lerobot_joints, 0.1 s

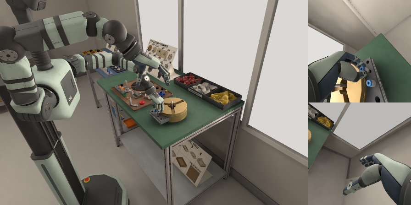R joints 168 24 26 92 44 -36 -29, 525 -250 458, 0 0 -100, 100 0 0, 81, tips 13 -10 103, 18 89 104, 3 89 105, -11 90 102. L joints 79 39 94 95 50 14 -85, 547 95 88, 0 -1 -100, -74 67 -1, 8, tips 13 -27 104, 21 -48 105, 6 -49 105, -9 -36 47. Torso joints 797. Base. Camera 515 -851 762, 1 84 -54, 100 -6 -7
{"right_j1.pos": 168.4, "right_j2.pos": 24.0, "right_j3.pos": 25.7, "right_j4.pos": 92.0, "right_j5.pos": 44.4, "right_j6.pos": -35.7, "right_j7.pos": -28.9, "right_grip.pos": 100, "right_thumb_x.pos": 12.5, "right_thumb_y.pos": -10.3, "right_thumb_z.pos": 103.3, "right_index_x.pos": 17.8, "right_index_y.pos": 89.0, "right_index_z.pos": 104.3, "right_middle_x.pos": 3.3, "right_middle_y.pos": 89.5, "right_middle_z.pos": 105.3, "right_ring_x.pos": -10.5, "right_ring_y.pos": 89.9, "right_ring_z.pos": 102.2, "left_j1.pos": 79.2, "left_j2.pos": 39.4, "left_j3.pos": 93.7, "left_j4.pos": 94.8, "left_j5.pos": 49.6, "left_j6.pos": 14.3, "left_j7.pos": -84.9, "left_grip.pos": 10, "left_thumb_x.pos": 13.1, "left_thumb_y.pos": -27.4, "left_thumb_z.pos": 103.8, "left_index_x.pos": 20.8, "left_index_y.pos": -47.6, "left_index_z.pos": 105.1, "left_middle_x.pos": 5.7, "left_middle_y.pos": -48.5, "left_middle_z.pos": 104.8, "left_ring_x.pos": -8.5, "left_ring_y.pos": -36.0, "left_ring_z.pos": 46.9, "t1.pos": 797.0, "forward.pos": 0.0, "left.pos": 0.0, "turn_left.pos": 0.0}

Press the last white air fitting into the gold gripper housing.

{"right_j1.pos": 168.4, "right_j2.pos": 24.0, "right_j3.pos": 25.7, "right_j4.pos": 92.0, "right_j5.pos": 44.4, "right_j6.pos": -35.7, "right_j7.pos": -28.9, "right_grip.pos": 100, "right_thumb_x.pos": 12.5, "right_thumb_y.pos": -10.2, "right_thumb_z.pos": 103.3, "right_index_x.pos": 17.8, "right_index_y.pos": 89.0, "right_index_z.pos": 104.3, "right_middle_x.pos": 3.3, "right_middle_y.pos": 89.5, "right_middle_z.pos": 105.3, "right_ring_x.pos": -10.6, "right_ring_y.pos": 89.9, "right_ring_z.pos": 102.2, "left_j1.pos": 79.2, "left_j2.pos": 39.3, "left_j3.pos": 93.7, "left_j4.pos": 94.7, "left_j5.pos": 49.5, "left_j6.pos": 14.4, "left_j7.pos": -84.8, "left_grip.pos": 0, "left_thumb_x.pos": 15.2, "left_thumb_y.pos": -40.9, "left_thumb_z.pos": 99.1, "left_index_x.pos": 17.9, "left_index_y.pos": -39.2, "left_index_z.pos": 101.6, "left_middle_x.pos": 4.8, "left_middle_y.pos": -43.8, "left_middle_z.pos": 102.5, "left_ring_x.pos": -8.5, "left_ring_y.pos": -36.0, "left_ring_z.pos": 46.8, "t1.pos": 797.0, "forward.pos": -0.2, "left.pos": -0.1, "turn_left.pos": 0.0}
